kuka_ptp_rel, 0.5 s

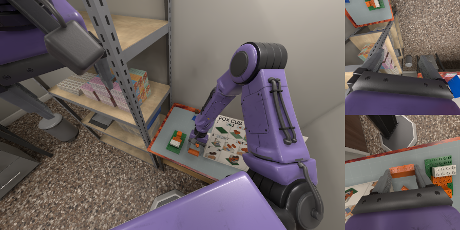R joints 129 12 -2 120 22 -32 28, 327 -236 97, -29 26 -92, 69 73 -1, 62. L joints 161 27 78 98 87 135 -135, 328 79 621, 26 14 -96, -45 89 1, 94. Torso joints 826. Base. Camera 122 -25 756, 59 -21 -78, -34 -94 0

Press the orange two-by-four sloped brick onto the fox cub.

R: PTP_REL {A1 -11.92, A2 -6.52, A3 4.38, A4 -25.21, A5 4.29, A6 -14.17, A7 12.23}
R: GRIP(52.5)
